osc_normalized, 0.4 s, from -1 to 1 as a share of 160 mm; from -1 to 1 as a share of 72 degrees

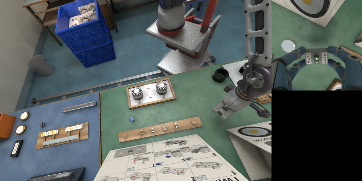R 595 495 86, 0 -1 -100, 98 -21 0, 51, tips 18 -34 146, 18 34 146, -18 34 147, -18 -34 146. Base. Camera 926 407 655, -25 -43 -87, -66 73 -17

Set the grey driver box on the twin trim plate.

[0.159, -0.480, 0.076, 0.004, -0.001, 0.194, 0.42, 0.000, 0.000, 0.000, 0.000, 0.000, 0.000, 0.000, 0.000, 0.000, 0.000, 0.000, 0.000, 0.000, 0.000, 0.000]
